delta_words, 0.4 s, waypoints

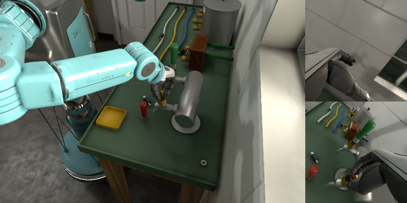R 22 488 481, 0 100 -1, 66 1 75, 20, tips 15 29 124, 24 65 125, 6 65 125. L 61 153 741, 33 35 -88, -94 1 -35, 96, tips 15 12 123, 21 -106 124, 4 -106 125. Base. Camera 704, -1 74 68, 100 2 0

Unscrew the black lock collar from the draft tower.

R down 1 away 1 cw 36 open 2t500499500i500500500m501501500 L right 0
